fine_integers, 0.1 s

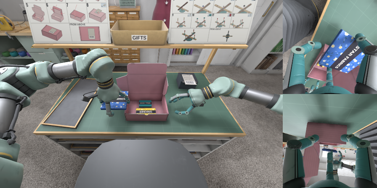R 467 -185 84, 6 79 -61, -90 32 31, 66, tips 0 -41 146, 36 21 147, -35 20 147. L 413 136 129, 0 0 -100, 49 87 1, 111, tips 0 79 146, 30 -17 145, -66 -41 147. Base. Head 0 46. Camera 106 -1 545, 69 0 -72, 0 -100 0
46717,-18509,8405,-12557,20896,9684,6609,0,-4115,14632,3560,2061,14681,-3537,2044,14695,41292,13650,12921,7979,30369,82,11109,0,7884,14600,2966,-1692,14481,-6606,-4079,14704,0,0,0,8,8030

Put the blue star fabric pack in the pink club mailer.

46712,-18514,8410,-12561,20904,9672,6588,0,-4135,14634,3564,2046,14606,-3531,2037,14635,41504,7657,12902,7994,30331,24,9621,0,6881,14900,2880,-1648,14496,-5308,-2579,15103,-5,-1,-1,18,8029
